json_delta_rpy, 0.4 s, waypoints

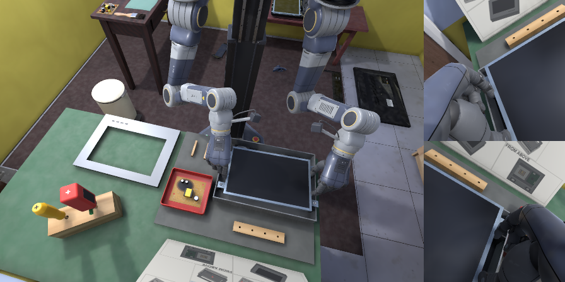R 459 -54 913, 2 17 -99, 99 -13 0, 34, tips 14 13 124, 15 81 125, 6 44 74, -10 40 66, -21 39 59. L 495 230 914, -1 -15 -99, -99 14 -1, 34, tips 15 -13 124, 15 -81 126, 6 -44 75, -10 -40 66, -21 -39 60. Base. Camera 760 -86 1576, -52 -3 -86, -8 100 1

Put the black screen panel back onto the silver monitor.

{"right": {"position": {"x": -4.4, "y": 8.1, "z": -3.8}, "rotation": {"roll": 0.5, "pitch": -0.1, "yaw": -0.5}, "grip": 0.20, "thumb": {"thumb_x": 18.0, "thumb_y": 4.1, "thumb_z": -0.5}, "index": {"index_x": 2.8, "index_y": -3.2, "index_z": -0.4}, "middle": {"middle_x": 0.2, "middle_y": 0.1, "middle_z": -0.5}, "ring": {"ring_x": 0.2, "ring_y": 0.1, "ring_z": -1.0}, "little": {"little_x": -0.6, "little_y": 0.0, "little_z": 0.1}}, "left": {"position": {"x": -0.2, "y": -13.2, "z": -6.8}, "rotation": {"roll": -0.6, "pitch": 0.1, "yaw": -0.9}, "grip": 0.20, "thumb": {"thumb_x": 15.1, "thumb_y": -3.1, "thumb_z": -0.8}, "index": {"index_x": 3.7, "index_y": 2.9, "index_z": -0.6}, "middle": {"middle_x": -0.8, "middle_y": 0.0, "middle_z": -0.4}, "ring": {"ring_x": -0.1, "ring_y": -0.2, "ring_z": -0.7}, "little": {"little_x": 0.6, "little_y": -0.3, "little_z": -0.4}}, "base": {"forward": 0.1, "left": -0.2, "turn_left": 0.0}}
